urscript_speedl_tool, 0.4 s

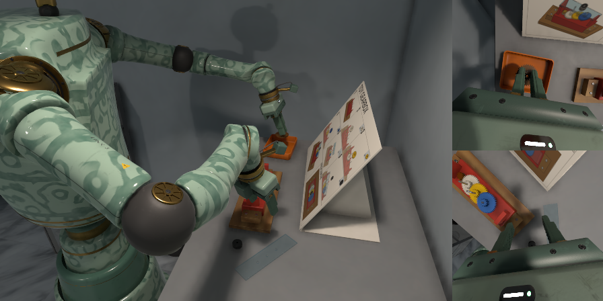R 60 526 625, 24 94 22, 66 0 -75, 58. L 170 542 1035, 34 93 -13, -40 1 -92, 12. Base. Camera 623, -3 51 86, 100 6 0

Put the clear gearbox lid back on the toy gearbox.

speedl(in_tool([-0.125, 0.124, 0.066, -0.04, -0.03, 0.12]), a=5) # right
rq_move(120) # right
speedl(in_tool([0.000, 0.000, 0.000, 0.00, 0.00, 0.00]), a=5) # left
rq_move(255) # left
set_base([0.000, 0.000, 0.000])
